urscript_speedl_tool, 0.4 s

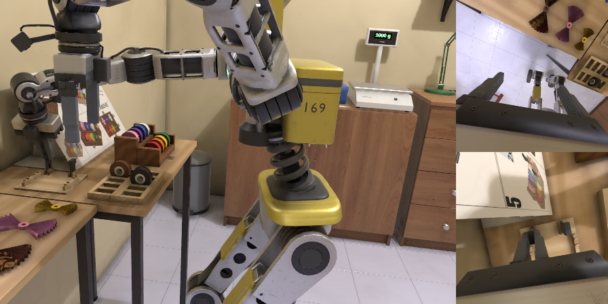R -478 393 1078, 4 94 34, 99 0 -11, 11. L -232 189 671, 0 100 0, -4 0 100, 110. Base. Camera 458, 2 31 95, 100 -6 0

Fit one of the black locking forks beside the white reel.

speedl(in_tool([0.069, 0.084, -0.127, 0.13, 0.00, -0.31]), a=5) # right
rq_move(254) # right
speedl(in_tool([0.000, 0.000, 0.000, 0.00, 0.00, 0.00]), a=5) # left
rq_move(0) # left
set_base([0.000, 0.000, 0.000])
